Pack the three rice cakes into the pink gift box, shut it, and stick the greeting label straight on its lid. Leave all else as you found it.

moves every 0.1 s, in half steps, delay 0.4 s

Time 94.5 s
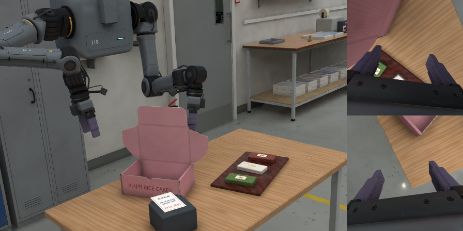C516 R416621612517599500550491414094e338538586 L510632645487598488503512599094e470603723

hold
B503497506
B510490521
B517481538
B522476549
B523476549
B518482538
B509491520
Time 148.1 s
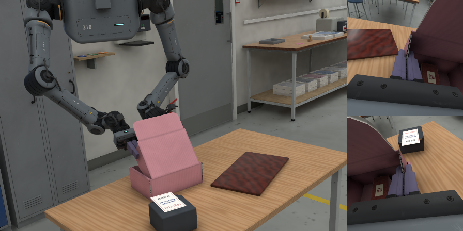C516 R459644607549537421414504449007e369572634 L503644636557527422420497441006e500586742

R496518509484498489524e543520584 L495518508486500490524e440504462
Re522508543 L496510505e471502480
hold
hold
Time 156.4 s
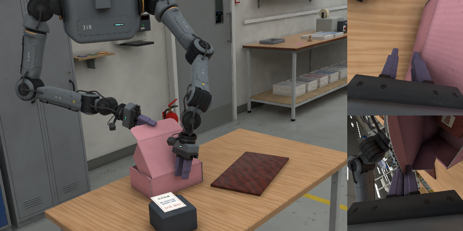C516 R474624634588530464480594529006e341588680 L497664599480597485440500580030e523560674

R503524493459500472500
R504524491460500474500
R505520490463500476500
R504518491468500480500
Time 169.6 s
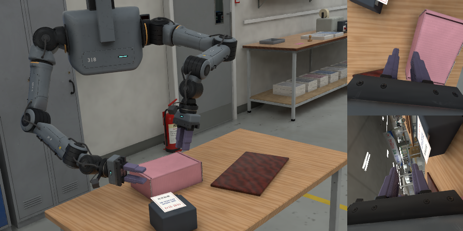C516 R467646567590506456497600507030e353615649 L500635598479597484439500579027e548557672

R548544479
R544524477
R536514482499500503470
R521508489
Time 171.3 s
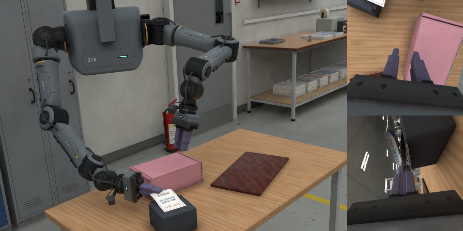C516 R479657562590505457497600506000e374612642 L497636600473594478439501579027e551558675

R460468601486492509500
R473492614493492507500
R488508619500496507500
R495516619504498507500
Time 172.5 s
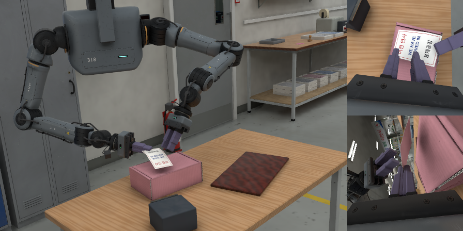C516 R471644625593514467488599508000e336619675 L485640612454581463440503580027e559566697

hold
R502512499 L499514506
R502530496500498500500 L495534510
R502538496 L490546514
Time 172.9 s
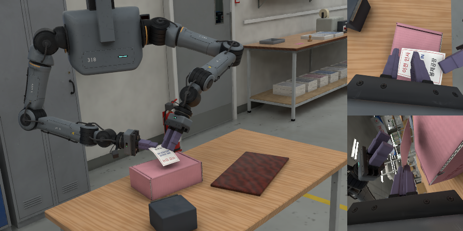C516 R475644631595512470491599513000e339621679 L485639611454581463440503580027e559566697

R502538496500498500514 L490548514
R502528496 L494532509
hold
L500502500
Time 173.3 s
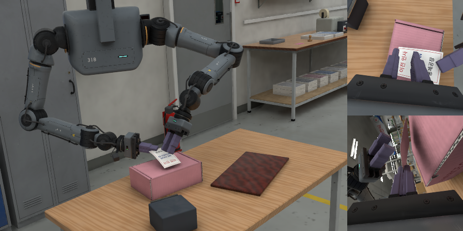C516 R475649631595513471491599513000e340621678 L485644613454581463440503580027e558567697

hold
hold
hold
hold
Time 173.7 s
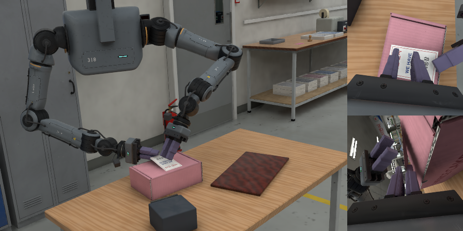C516 R476653630595512472491599513014e342621677 L483650614454581463440503580027e557570698

L498522504500502500500
L495544508
L494542506
L498526501
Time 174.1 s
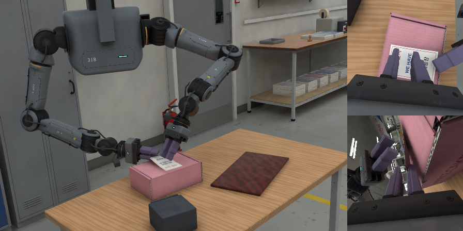C516 R476653630595512472491599513014e342621677 L483650614454581463440503580027e557571698

L502514499
R496500505 L503512501
R484502520
R472502539498502501500
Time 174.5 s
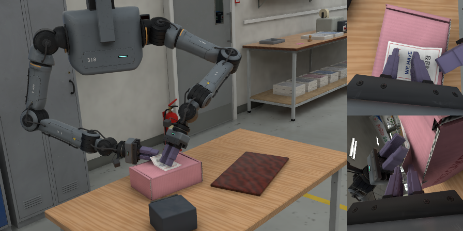C516 R476653630595513472491599513014e342621677 L482657616454581464441503581027e556573697

R467500549
R470500545 L499510503
R481500526 L492496514
L484484527
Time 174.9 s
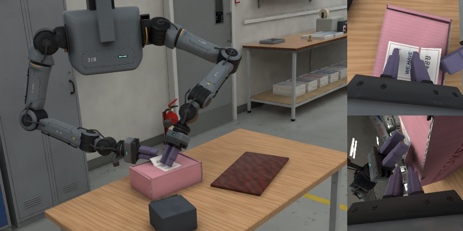C516 R473653633595513472491599513014e340621678 L482657615453580463441503581027e556574698

L476484534
L476498534
L482516523
L492524510
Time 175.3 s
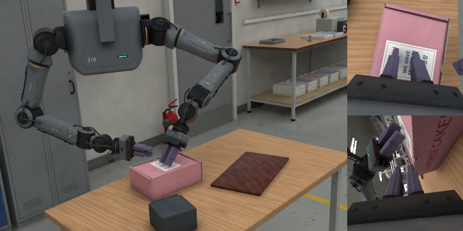C516 R468653641595513471491599513014e334619684 L481656618454581464441503581027e556574698

L500518500
hold
hold
hold
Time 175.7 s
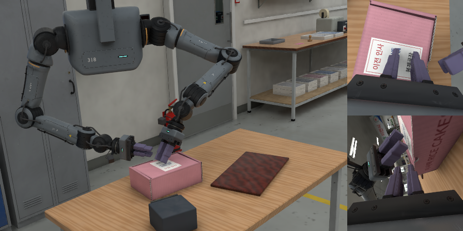C516 R468653641595513471491599513014e334619684 L477657623454581463441503581027e557574701

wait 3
R498500501
hold
R498500501
hold
hold
R477470498500500500540 L504468507502500499540
R456442495500500500540 L508428516502500499540
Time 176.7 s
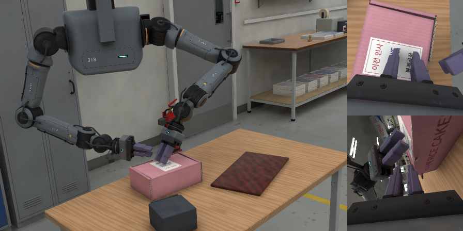C516 R468653641595513471491599513014e334619684 L477657623453580463441503581027e556575701

R448432493500500500540 L512408530498500501540e529442531
R455436493499500498540 L521414548498500501540e529442550
R475460497499500498540 L526418557500502500540e527444561
R493488500500500500540 L524426556501502502540
R500498500500500500539 L514454534
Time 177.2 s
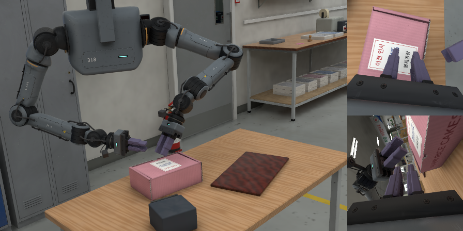C516 R462645640595513471491599513020e328617684 L478647626454581463441503581033e559571703

L505484511
hold
hold
hold
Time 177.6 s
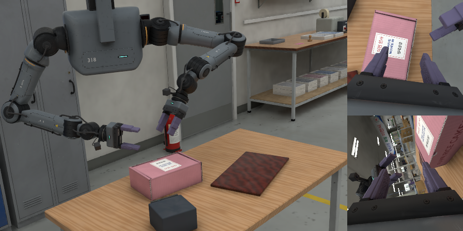C516 R457638639595513471491599512077e320613683 L483630637453580463441503581067e565558716

hold
hold
hold
hold
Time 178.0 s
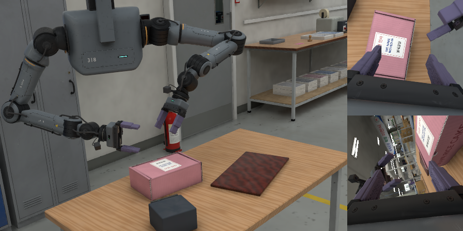C516 R457638639595513471491599512094e320613683 L483630638453580463441503581094e565557717

hold
hold
hold
hold
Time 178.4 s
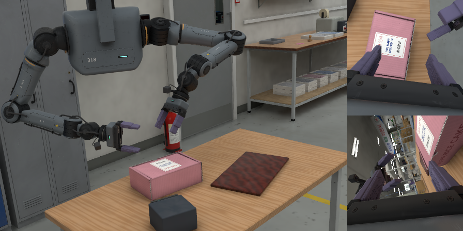C516 R457638639595513471491599512094e320613683 L483630638453580463441503581094e565557717

hold
hold
hold
hold
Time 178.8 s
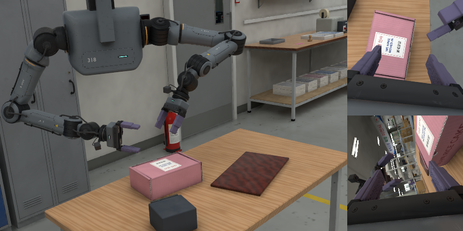C516 R457638639595513471491599512094e320613683 L483630638453580463441503581094e565557717

done
